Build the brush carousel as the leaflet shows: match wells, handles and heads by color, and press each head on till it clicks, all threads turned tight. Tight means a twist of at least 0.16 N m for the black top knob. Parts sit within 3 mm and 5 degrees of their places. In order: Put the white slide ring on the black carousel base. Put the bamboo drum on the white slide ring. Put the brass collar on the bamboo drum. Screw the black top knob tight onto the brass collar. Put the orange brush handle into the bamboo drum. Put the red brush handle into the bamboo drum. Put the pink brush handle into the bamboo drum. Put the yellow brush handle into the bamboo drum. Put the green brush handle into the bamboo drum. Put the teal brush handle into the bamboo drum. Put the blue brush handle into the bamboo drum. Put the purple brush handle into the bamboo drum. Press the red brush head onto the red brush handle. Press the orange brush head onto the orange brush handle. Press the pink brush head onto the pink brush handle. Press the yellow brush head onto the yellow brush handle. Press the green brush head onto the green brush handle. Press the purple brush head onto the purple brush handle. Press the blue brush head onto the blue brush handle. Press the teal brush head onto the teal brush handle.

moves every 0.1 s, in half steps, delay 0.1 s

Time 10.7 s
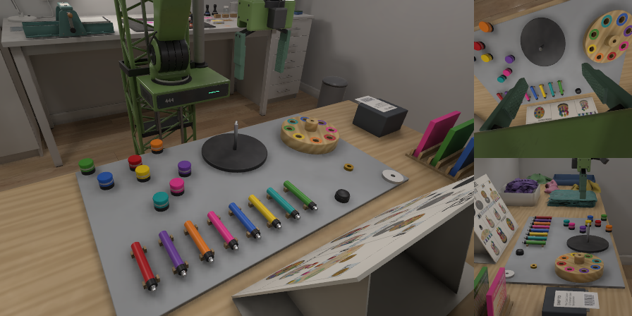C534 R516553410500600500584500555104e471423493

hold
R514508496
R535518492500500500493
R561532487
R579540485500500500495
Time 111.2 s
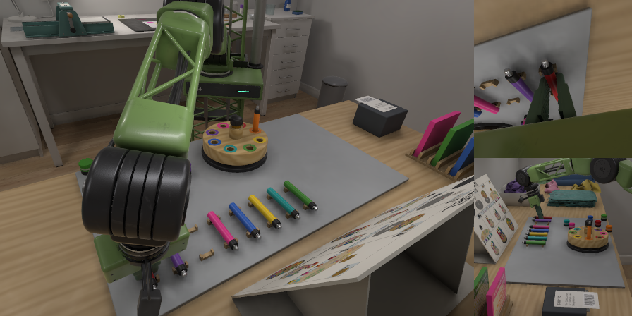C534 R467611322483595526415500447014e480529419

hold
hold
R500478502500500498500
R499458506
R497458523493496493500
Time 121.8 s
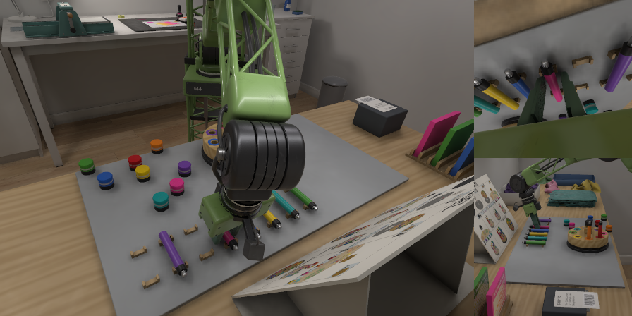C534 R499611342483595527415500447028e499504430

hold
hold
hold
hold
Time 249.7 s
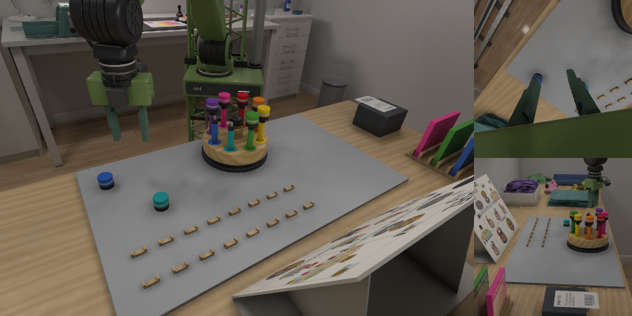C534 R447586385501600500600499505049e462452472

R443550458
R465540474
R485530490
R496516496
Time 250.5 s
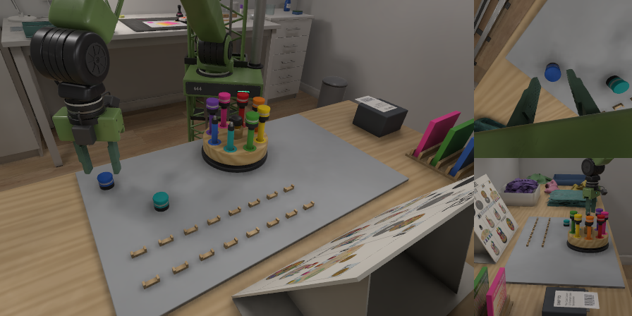C534 R433601375500600500600500505049e453464461

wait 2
R500514500
R500528500500500500495
R500534500
R500530500500500500493
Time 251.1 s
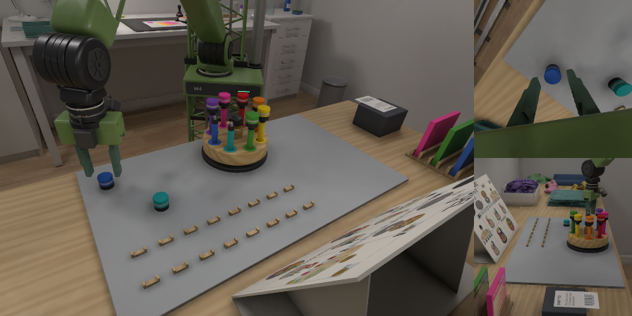C534 R433603375500600500600500505049e453465460

R500528500
R500526500
R500514500
R500504500
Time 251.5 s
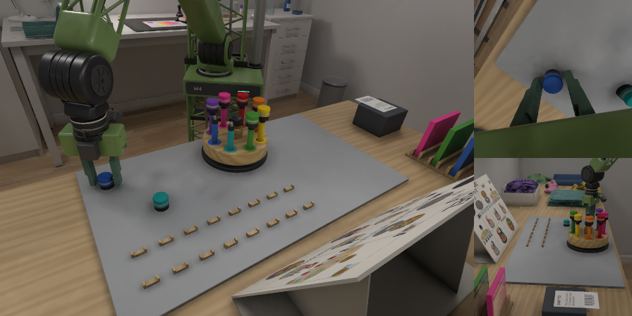C534 R433610375500600500600500505042e452468457

hold
R500500500500500500460
R500500500500500500460
R500500500500500500462
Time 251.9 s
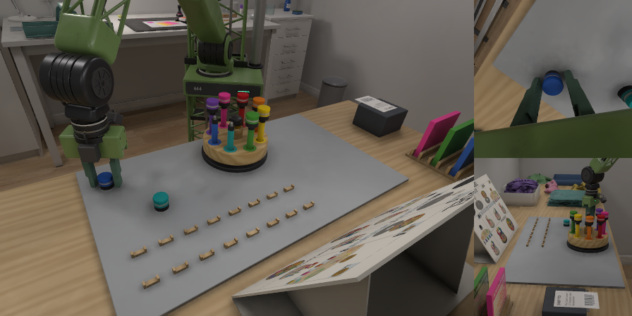C534 R433611374500600500600500505038e452469457

hold
hold
hold
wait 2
R500478502
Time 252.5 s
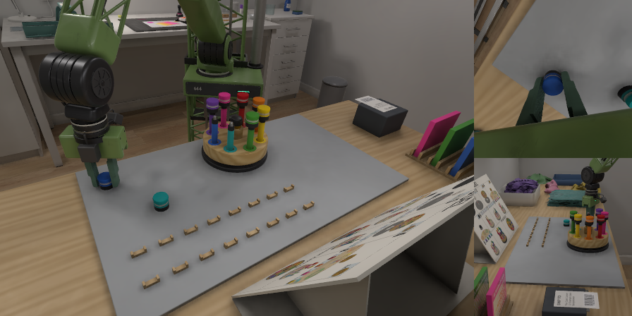C534 R433611374500600500600500505030e452469457

R506456503
R528446515
R553448526
R568446535
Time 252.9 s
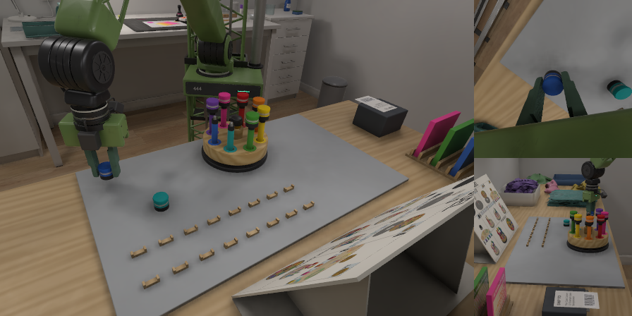C534 R436603376501600500600500505030e455464461

R575448538
R575452538
R577450540
R577450540
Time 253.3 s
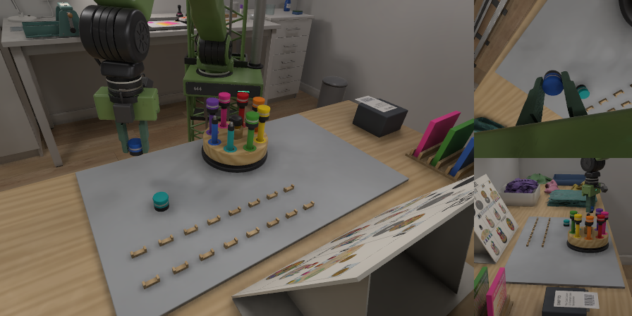C534 R452592384500600500600500505030e465453470

R577450538
R575450538
R575450538
R577452540
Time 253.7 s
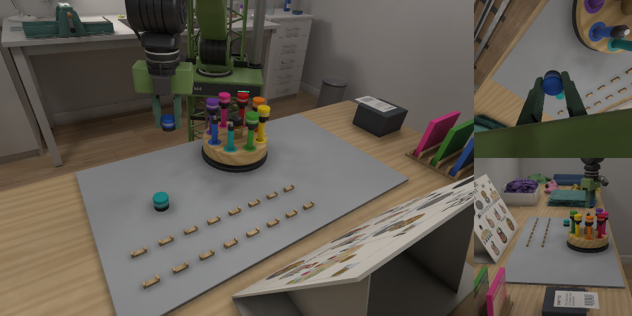C534 R469580393500600500600500505030e475443481

R577452538
R569454537
R560462531
R540484520
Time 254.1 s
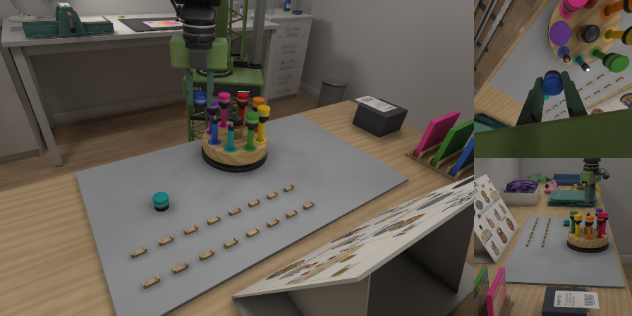C534 R485570401500600500600500505030e484435493

R521506510
R508510503
R504504502
hold
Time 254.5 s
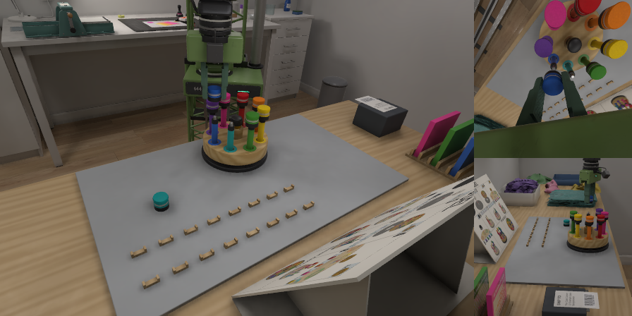C534 R491569404500600500600500505030e487434495

hold
hold
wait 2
R500516500
R500532500
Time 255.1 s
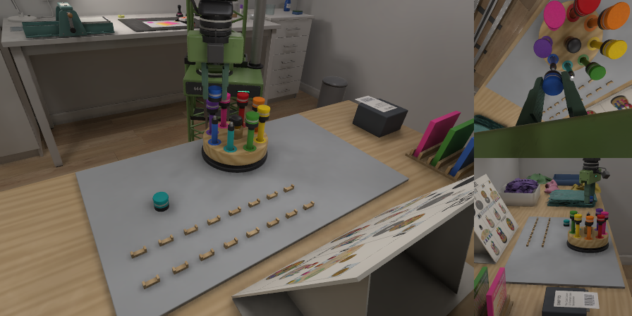C534 R492569404500600500600500505030e487434495

R502540500
R502538502
R500532500
R500522500
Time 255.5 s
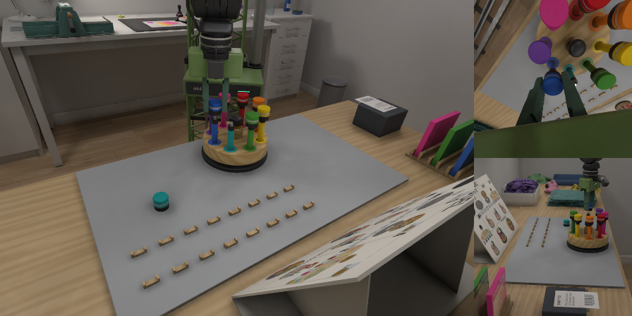C534 R492578404500600500600500505030e487437491

R500516500
R500518500
R500520500
R500520500
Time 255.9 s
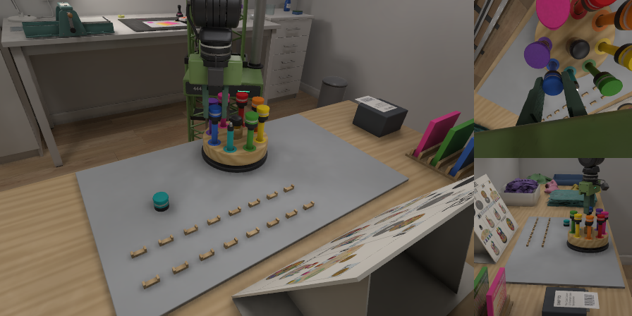C534 R492581404500600500600500505030e487438488

R500514500
hold
hold
R500502500
R500490500
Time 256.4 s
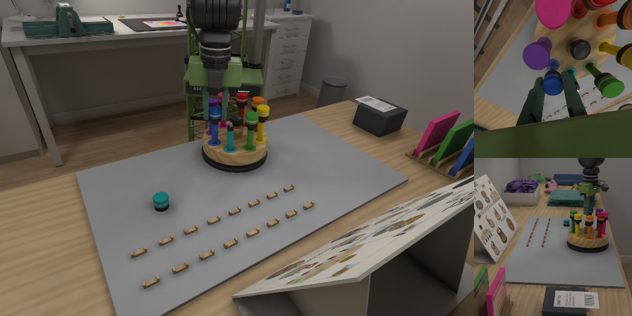C534 R492582404500600500600500505030e487438488

R500480500
R500476500
R500484500
R500492500
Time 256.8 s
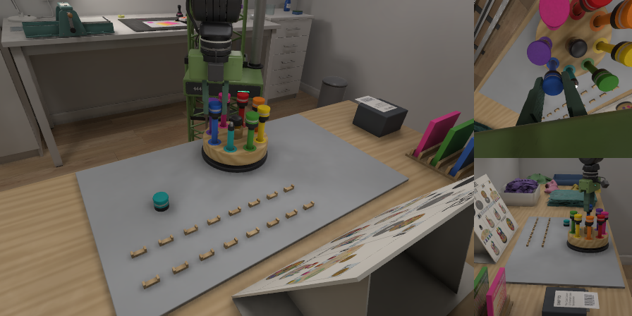C534 R492578404500600500600500505030e487437490

hold
hold
hold
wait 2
R500508500
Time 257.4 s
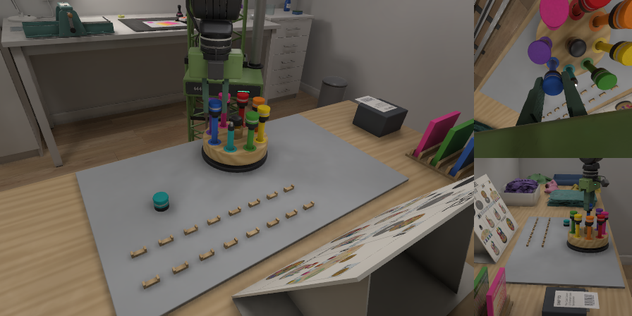C534 R492577404500600500600500505030e487437490

R500516500
R500518498
R500516500
R500510500
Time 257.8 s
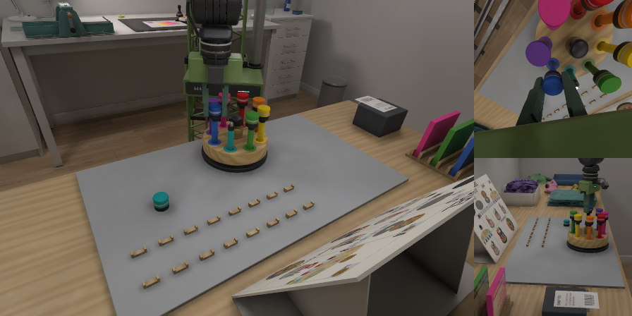C534 R492579404500600500600500505030e487438489

hold
hold
R500500500500500500510
hold
